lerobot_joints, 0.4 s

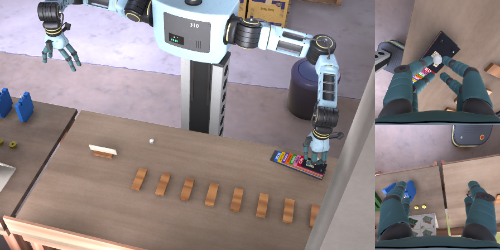R joints 153 85 -135 109 -79 105 114, 388 -413 265, 0 0 -100, 0 100 0, 112, tips 19 -66 131, 19 66 131, -19 66 131, -19 -66 131. L joints 107 105 -116 92 -94 80 21, 318 592 71, 0 -1 -100, 84 54 -1, 14, tips 19 15 131, 19 -15 130, -19 -13 130, -19 13 130. Torso joints 702. Base. Camera 1492 582 1352, -64 -27 -72, -39 92 0
{"right_j1.pos": 153.0, "right_j2.pos": 84.6, "right_j3.pos": -135.0, "right_j4.pos": 109.4, "right_j5.pos": -79.2, "right_j6.pos": 105.1, "right_j7.pos": 114.0, "right_grip.pos": 100, "right_thumb_x.pos": 18.6, "right_thumb_y.pos": -65.8, "right_thumb_z.pos": 131.2, "right_index_x.pos": 18.6, "right_index_y.pos": 65.7, "right_index_z.pos": 131.2, "right_middle_x.pos": -18.6, "right_middle_y.pos": 65.7, "right_middle_z.pos": 131.2, "right_ring_x.pos": -18.6, "right_ring_y.pos": -65.7, "right_ring_z.pos": 131.2, "left_j1.pos": 107.1, "left_j2.pos": 105.3, "left_j3.pos": -116.2, "left_j4.pos": 92.2, "left_j5.pos": -94.1, "left_j6.pos": 80.4, "left_j7.pos": 21.1, "left_grip.pos": 13, "left_thumb_x.pos": 18.6, "left_thumb_y.pos": 15.0, "left_thumb_z.pos": 130.7, "left_index_x.pos": 18.6, "left_index_y.pos": -15.2, "left_index_z.pos": 130.4, "left_middle_x.pos": -18.6, "left_middle_y.pos": -13.3, "left_middle_z.pos": 130.3, "left_ring_x.pos": -18.6, "left_ring_y.pos": 12.9, "left_ring_z.pos": 130.0, "t1.pos": 702.1, "forward.pos": 0.0, "left.pos": 0.0, "turn_left.pos": 0.0}

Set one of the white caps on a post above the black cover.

{"right_j1.pos": 153.0, "right_j2.pos": 84.6, "right_j3.pos": -135.0, "right_j4.pos": 109.4, "right_j5.pos": -79.2, "right_j6.pos": 105.1, "right_j7.pos": 114.0, "right_grip.pos": 100, "right_thumb_x.pos": 18.6, "right_thumb_y.pos": -65.8, "right_thumb_z.pos": 131.2, "right_index_x.pos": 18.6, "right_index_y.pos": 65.7, "right_index_z.pos": 131.2, "right_middle_x.pos": -18.6, "right_middle_y.pos": 65.7, "right_middle_z.pos": 131.2, "right_ring_x.pos": -18.6, "right_ring_y.pos": -65.7, "right_ring_z.pos": 131.2, "left_j1.pos": 106.2, "left_j2.pos": 104.2, "left_j3.pos": -117.0, "left_j4.pos": 88.2, "left_j5.pos": -93.5, "left_j6.pos": 78.5, "left_j7.pos": 18.2, "left_grip.pos": 9, "left_thumb_x.pos": 18.6, "left_thumb_y.pos": 14.0, "left_thumb_z.pos": 130.7, "left_index_x.pos": 18.6, "left_index_y.pos": -12.9, "left_index_z.pos": 129.8, "left_middle_x.pos": -18.6, "left_middle_y.pos": -12.8, "left_middle_z.pos": 129.8, "left_ring_x.pos": -18.6, "left_ring_y.pos": 12.7, "left_ring_z.pos": 130.0, "t1.pos": 702.1, "forward.pos": 0.1, "left.pos": 0.1, "turn_left.pos": 0.0}
